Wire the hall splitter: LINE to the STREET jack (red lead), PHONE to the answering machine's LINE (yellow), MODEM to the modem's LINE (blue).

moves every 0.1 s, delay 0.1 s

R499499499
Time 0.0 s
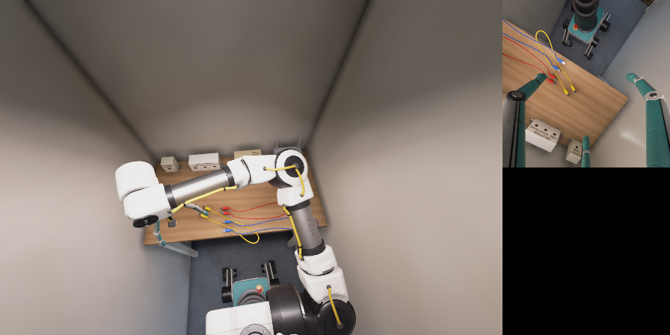C560 R432666297500600500401500487175t500404700i583548700m417548700e521609314

R511501502t500506500i495497500m505497500
R528504507t500512500i490494500m510494500
R545507513t500512500i490494500m510494500
R555508516t500511500i491495500m509495500
R548507513t500511500i490495500m510495500
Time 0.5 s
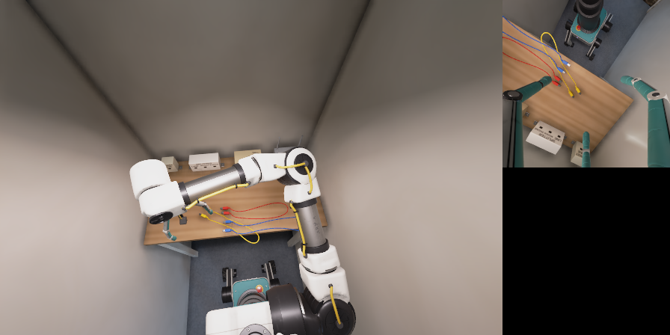C560 R441668300500600500401500487154t500417700i573542700m427542700e528610316

R531504507t500511500i490495500m510495500
Rt500511500i491495500m509495500
Rt500511500i491494500m509494500
Rt500511500i491494500m509494500
Rt500511500i490494500m510494500
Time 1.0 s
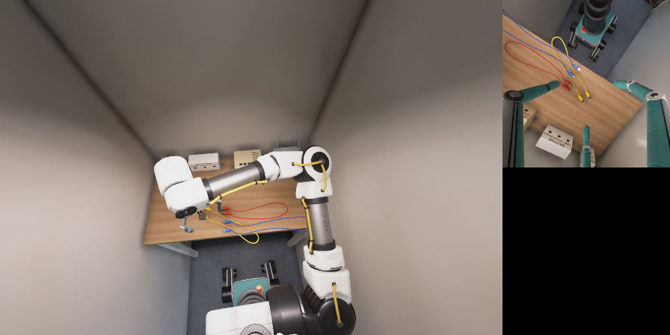C560 R450669303500600500401500487119t500435700i558533700m442533700e539613319

Rt500511500i490495500m510495500
Rt500511500i490494500m510494500
Rt500511500i490494500m510494500
R499498498t500512500i490494500m510494500
Rt500512500i490494500m510494500
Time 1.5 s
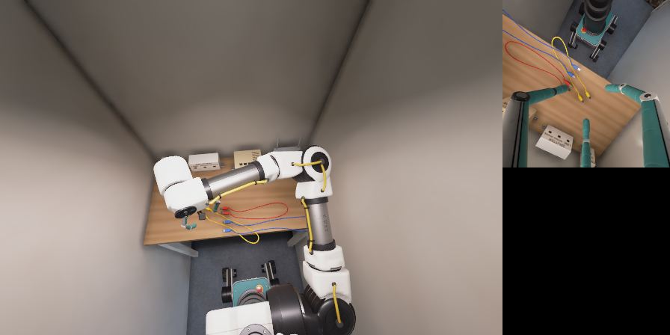C560 R450669303500600500401500487083t500453700i542524700m458524700e539613319

Rt500512500i490494500m510494500
Rt500512500i489494500m511494500
Rt500513500i489494500m511494500
Rt500513500i489494500m511494500
Rt500506500i489494500m511494500
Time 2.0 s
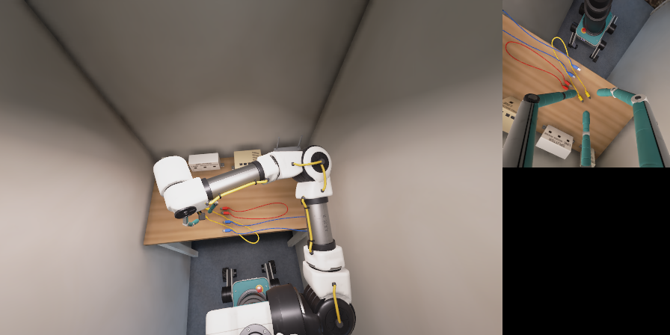C560 R450669302500600500401500487048t500471700i527516700m473516700e539613319

Rt500506500i495497500m505497500
Ri495497500m505497500
Rt500506498i495497498m505497498
R499500499t500501500i498499500m502499500e502497499
hold
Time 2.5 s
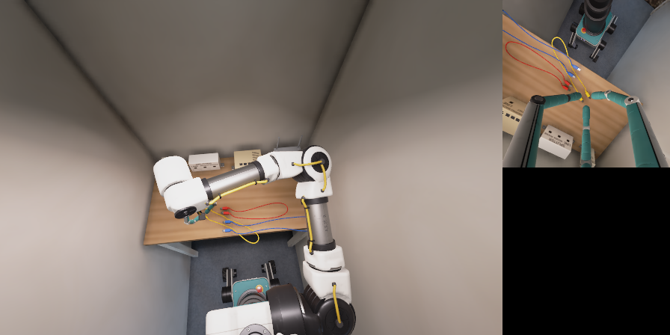C560 R451669302500600500401500487021t500483699i515509699m485509699e539613319

hold
Re502498500
hold
Re501495499
Re502494499
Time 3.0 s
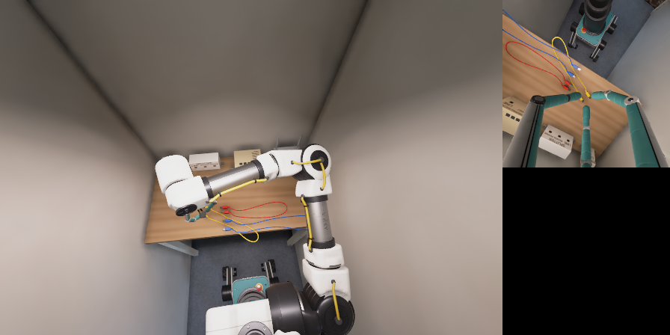C560 R450671305500600500401500487024t500482700i516509700m484509700e539613321

Re503491498
R499500499e503491498
Re503490498
Re503491499
R499500499e503490499
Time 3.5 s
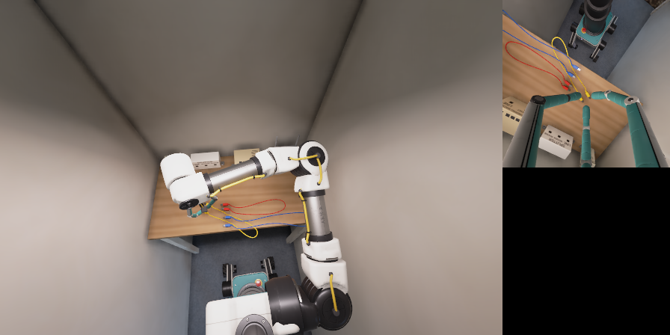C560 R449678311500600500401500487024t500482700i516509700m484509700e539616326

Re502488498
Re502488499
Re502487498
Re502488499
Re502487499
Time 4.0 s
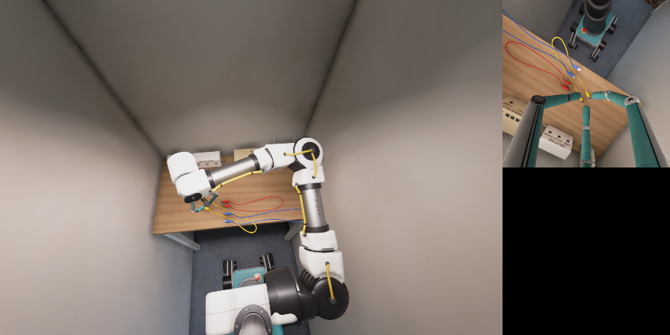C560 R448688318500600500401500487024t500482700i516509700m484509700e538621333

Re501487500
R499500499e501485499
Re501486500
Re501486500
Re501486500
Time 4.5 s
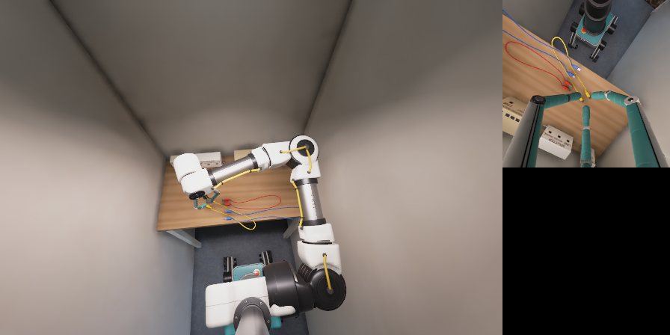C560 R447699325500600500401500487024t500482700i516509700m484509700e538626339

Re501487500
Re501489501
Re501488501
Re500487501
Re500486501
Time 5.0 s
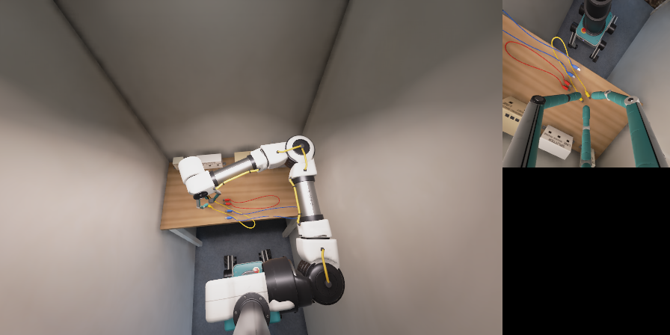C560 R447709329500600500401500487024t500482700i516509700m484509700e537632343

Re500487501
Re500488501
Re500489501
Re500489501
Re499489501
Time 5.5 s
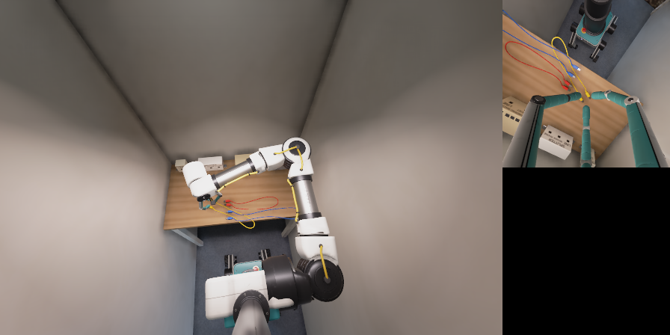C560 R446720331500600500401500487024t500482700i516509700m484509700e536637345

Re499489501
Re499489501
R499498499e499489501
Re499489501
Re499489501
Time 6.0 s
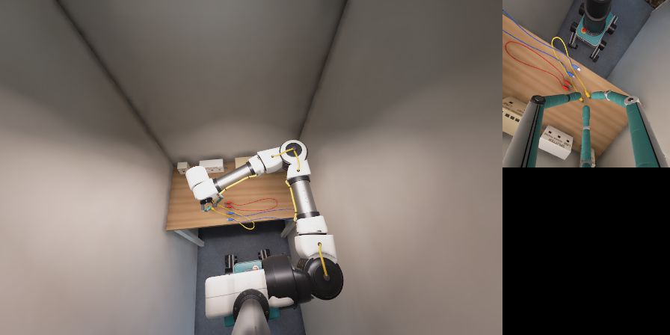C560 R446729331500600500401500487024t500482700i516509700m484509700e535641346

hold
Re499491501
hold
Re499492500
Re499496500
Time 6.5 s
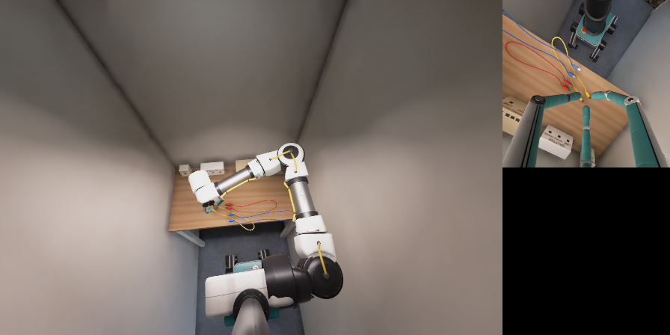C560 R446738332500600500401500487024t500482700i516509700m484509700e535646347

hold
hold
Re501498500
R499498499
hold
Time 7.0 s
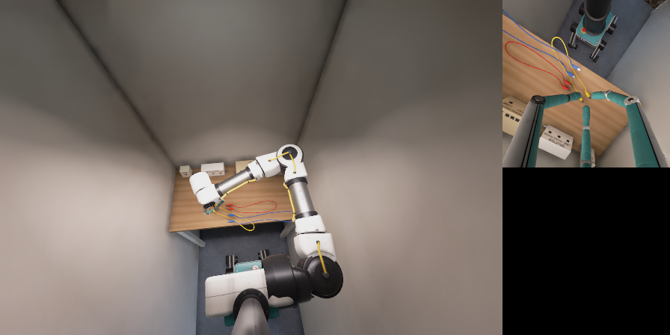C560 R446741332500600500401500487024t500482700i516509700m484509700e534648347

hold
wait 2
R500499499
R501499499 B500502500
R503499499 B500504499
R504499500 B500505499
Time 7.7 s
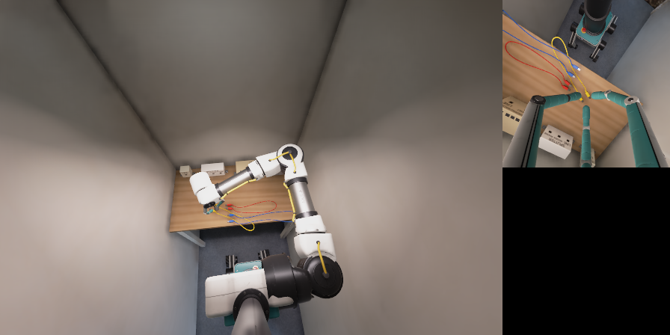C560 R446741332500600500401500487024t500482700i516509700m484509700e534648347

R504499500 B499506499
R506499500 B499508499
R508499500 B499509499
R510499500 B500510499
R511499501 B500511499
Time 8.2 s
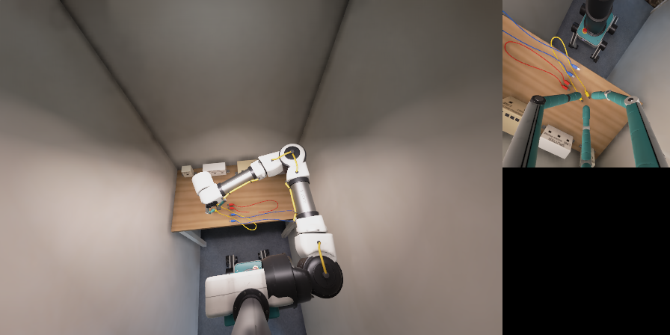C560 R448741332500600500401500487024t500482700i516509700m484509700e536648347

R513499502500499500500 B499512498
R514499501 B499513498
R516499501 B499514498
R516499502 B499515498
R517500502 B499515498
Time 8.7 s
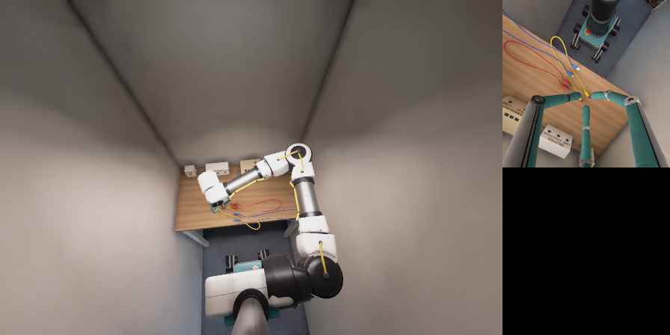C560 R455741333500600500401500486024t500482700i516509700m484509700e542648347

R518499502 B499516498
R518499502 B499517498
R519499503500499499500 B499517497
R518499502 B499517497
R520499503e521496498 B499517498
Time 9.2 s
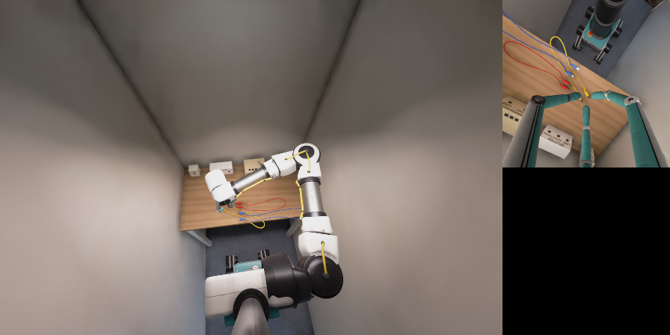C560 R462741335500600500401500485024t500482700i516509700m484509700e550647347

R520499503500499500500e523497499 B499518498
R520499503e522496497 B499517498
R519499503 B499517497
R519500502 B499517497
R519499502 B499517498
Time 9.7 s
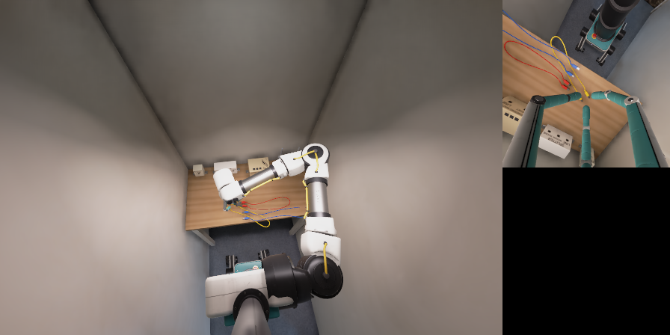C560 R470742336500600500401500484024t500482700i516509700m484509700e558647347

R518499502 B499516498
R517499502500499500500 B499515498
R517499502 B499514498
R516499502 B499514498
R515499502 B499513498
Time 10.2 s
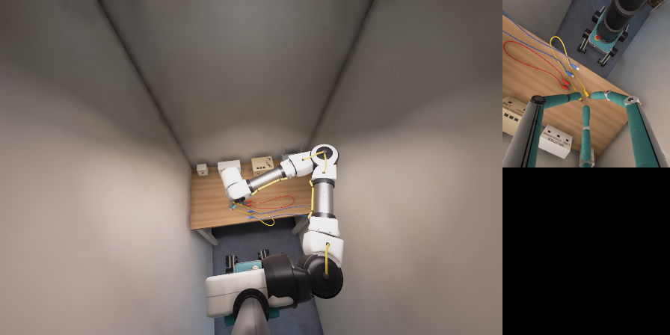C560 R478742338500600499401500484024t500482700i516509700m484509700e566646345

R513499502 B500512498
R512499502 B500510499
R511499502 B500509499
R510499501501499499500 B499508499
R508499500 B499507499
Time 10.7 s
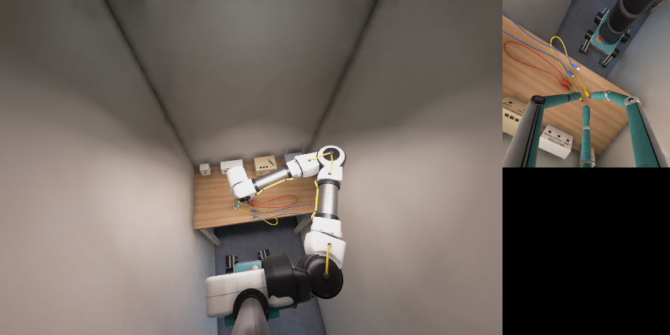C560 R483742339500600499401500483024t500482700i516509700m484509700e572646343

R506499500 B499506499
R504499500500500500500 B500505499
R503499500
B500501500
R501499499
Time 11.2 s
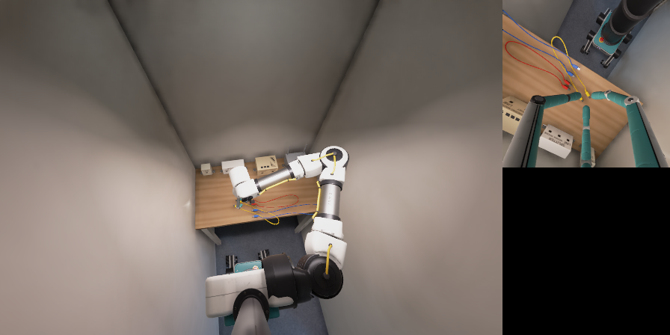C560 R486742339500600500402500483024t500482700i516509700m484509700e574646343

hold
hold
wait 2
R498499498
R496499498499500501500
R492500497498501503500e504509499
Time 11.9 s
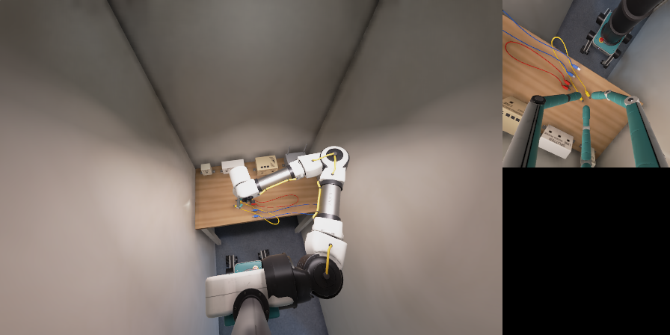C560 R485742339500600500401500483024t500482700i516509700m484509700e574646342

R488500496497501504500e505515500
R484501494496502506500
R480501493495502507500e506529498
R477500493494503509500e506532497
R475500494493503510500e508541495
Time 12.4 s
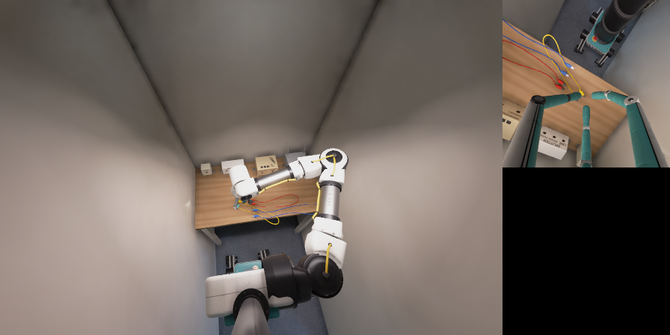C560 R481742338495600496401495484024t500482700i516509700m484509700e574651342

R474499495492505512500e509542493
R473499497491506513500e510545491
R474499498490507514500e511548488
R476499501490508515500e512552484
R479499504489510515500e514554480
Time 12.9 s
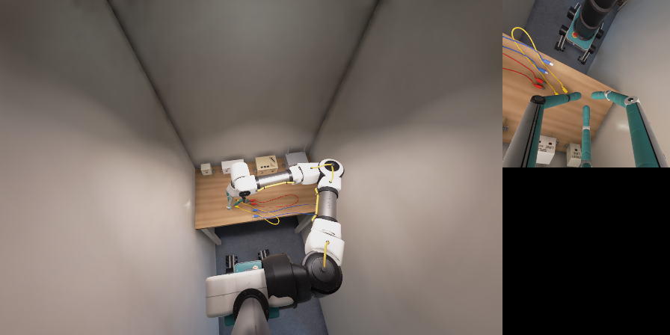C560 R470742336478597486403477492024t500482700i516509700m484509700e576667340

R484501508489512515500e515555476
R489503512488513515500e516556472
R495505516488515515500e517555468
R502508519487516514500e518554464
R509512522488517513500e518552460
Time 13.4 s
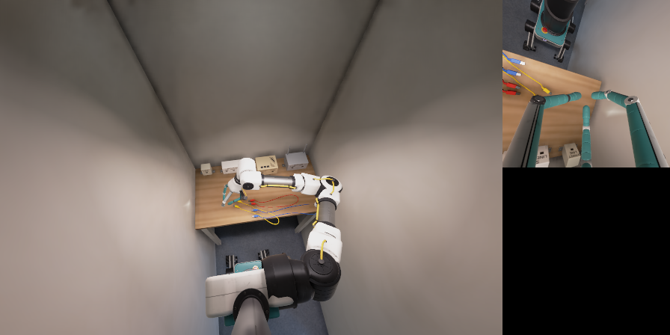C560 R462742339456587476410458512024t500482700i516509700m484509700e581689331

R516517523488518512500e519550456
R524521524488519511500e519546453
R531525524488520509500e520542451
R538529523488521508500e520538449
R544533521489520506500e520534449
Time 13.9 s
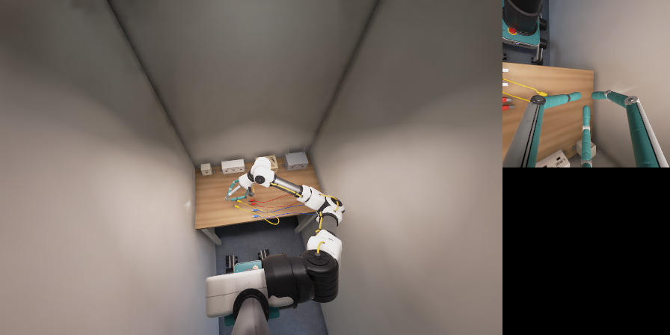C560 R467748348437574475424449541024t500482700i516509700m484509700e588708315

R550536518490520505500e520529448
R553537515490520504500e519524449
R556538511491519503500e518520450
R557537507491518501500e517516453
R557536504492517500500e516512456
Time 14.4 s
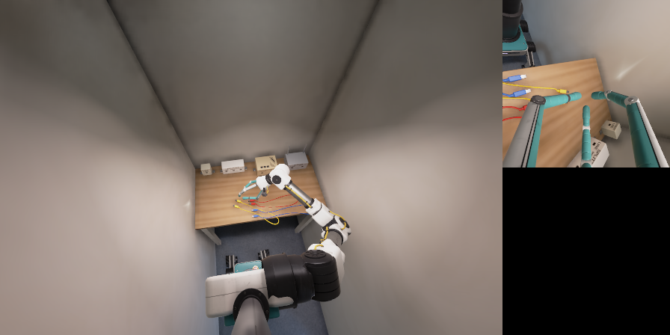C560 R485761356426565484443452566024t500482700i516509700m484509700e595720295

R555534501493515499500e515509459
R552531498494514499500e514506463
R547528496495512499500e512504467
R542524495495510499500e511503471
R536519495496509498500e509501477
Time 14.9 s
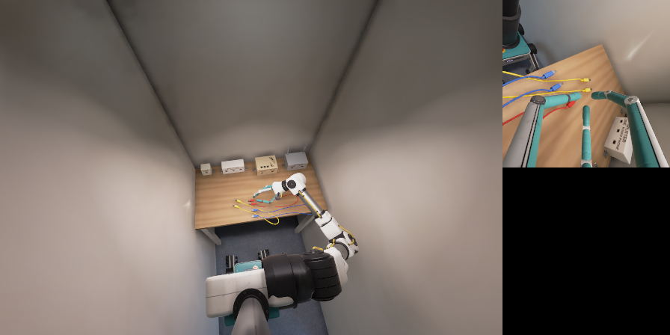C560 R504773358424564492457459580024t500482700i516509700m484509700e600724279

R529515495497507498500e507501482
R522511496498505498500e505500486
R513506496499503499500
R506503498
hold
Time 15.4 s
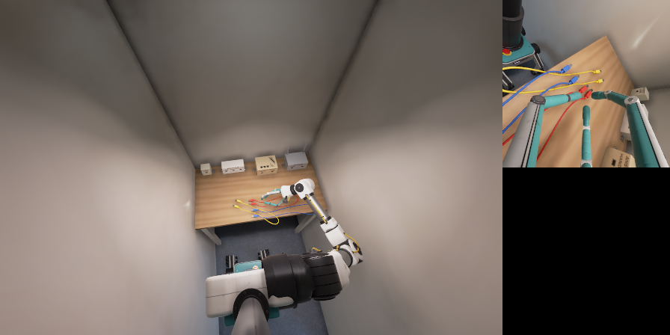C560 R518781357424565497466463586024t500482700i516509700m484509700e602724272

R500499499
hold
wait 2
R486507499500501500500
R474515498
R462521498501502501500
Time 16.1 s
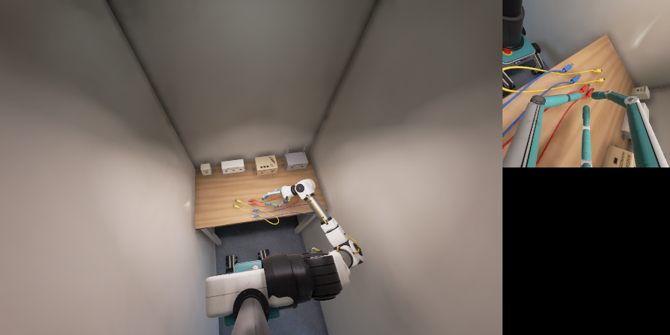C560 R518781357424565498466463587024t500482700i516509700m484509700e602725271

R459523499
R460526498501502501500
R464528498501502501500
R474527498501502500500
R485523499
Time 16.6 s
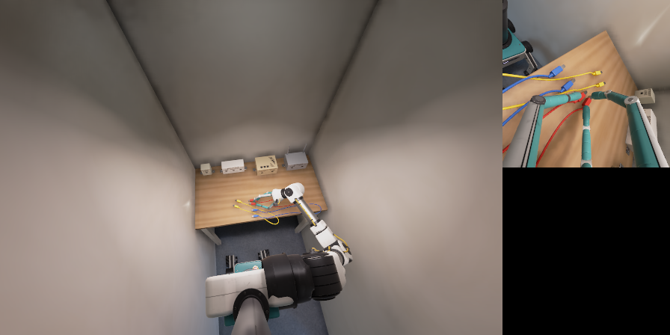C560 R503791357423564500468462587024t500482700i516509700m484509700e593731272

R494516499
R498511499
hold
hold
R499500499
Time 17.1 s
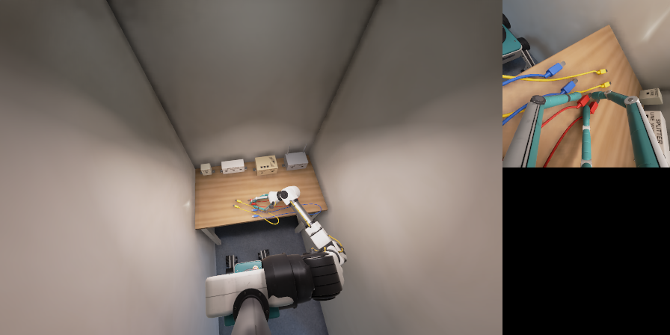C560 R500798357423564501469462587024t500482700i516509700m484509700e589734272

Rm500499500
hold
hold
hold
hold
